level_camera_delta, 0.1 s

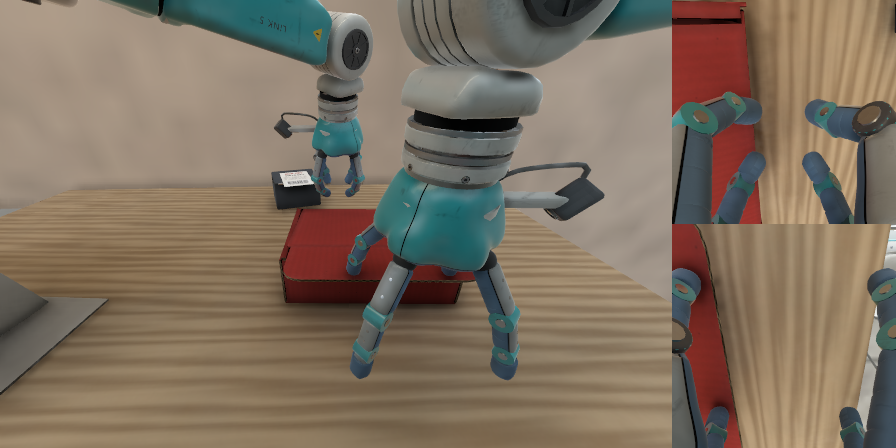R 70 169 162, 0 100 8, -71 5 -70, 126, tips 0 -72 123, 72 0 123, 0 72 123, -72 0 123. L 4 154 449, 1 96 28, -71 -19 68, 42, tips 0 28 123, 28 0 123, 0 -28 123, -28 0 124. Base. Head 0 28. Camera 1060, 0 47 88, 100 0 0

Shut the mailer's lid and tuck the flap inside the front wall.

R500500500500500500500t500500501i500500501m500500501r499500500 L500512501501500500501i500500501m500499500r500500500 B500500500
